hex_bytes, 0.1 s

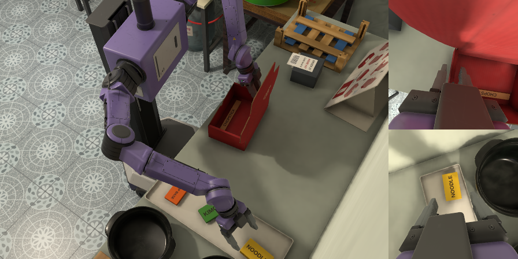R 87 1273 433, 39 85 -36, -68 0 -73, 82. L 184 1309 1057, 36 91 -19, -46 0 -89, 32. Base. Camera 1387, -5 83 56, 100 6 0

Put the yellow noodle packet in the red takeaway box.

81E7F888A800800800259800800800800800800A9D800800800
